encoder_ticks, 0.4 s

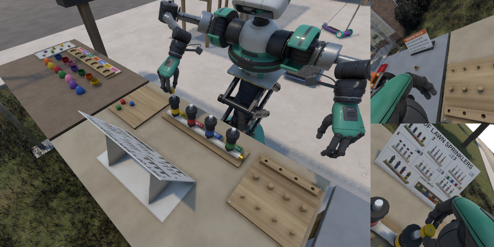R joints 128 54 -104 117 -106 71 -118, 536 -147 190, 0 -1 -100, 100 8 0, 18, tips 15 30 124, 24 64 125, 6 63 125, -10 42 60, -22 41 54. L joints 95 94 -63 119 69 -88 57, 460 449 219, 0 -1 -100, -82 -57 1, 51, tips 15 -14 124, 24 -79 125, 7 -79 126, -10 -40 66, -21 -39 59. Torso joints 180. Base. Camera 991 375 699, -48 -48 -73, -67 74 -3
3502,2663,865,3375,844,2852,702,18,15,30,124,24,64,125,6,63,125,-10,42,60,-22,41,54,3134,3121,1329,3401,2836,1047,2695,51,15,-14,124,24,-79,125,7,-79,126,-10,-40,66,-21,-39,59,180,0,0,2048

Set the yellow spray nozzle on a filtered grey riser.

3496,2657,866,3383,838,2846,707,3,16,37,123,23,60,125,6,62,125,-10,42,60,-21,41,54,3131,3131,1328,3400,2832,1051,2696,51,15,-13,125,24,-80,126,7,-80,126,-10,-40,66,-21,-39,59,180,0,0,2048
